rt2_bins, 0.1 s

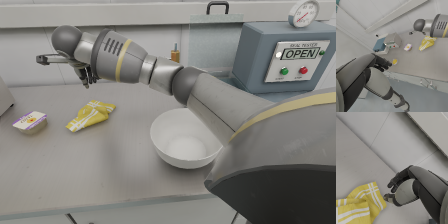R 801 -349 143, 9 -3 -100, 74 -67 9, 13, tips 13 28 105, 17 56 106, 4 51 105, -10 52 103, -23 52 92. L 428 -57 451, 0 0 -100, -100 0 0, 81, tips 13 10 103, 18 -89 104, 3 -90 105, -11 -90 102, -24 -88 86. Camera 257 -70 441, 47 -64 -61, -81 -59 0

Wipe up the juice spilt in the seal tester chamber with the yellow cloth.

0 127 128 125 129 129 129 151 129 126 128 128 131 128 128 131 128 128 131 128 129 130 129 128 128 128 128 128 128 0 128 128 128 128 128 128 128 128 128 128 128 128 128 128 128
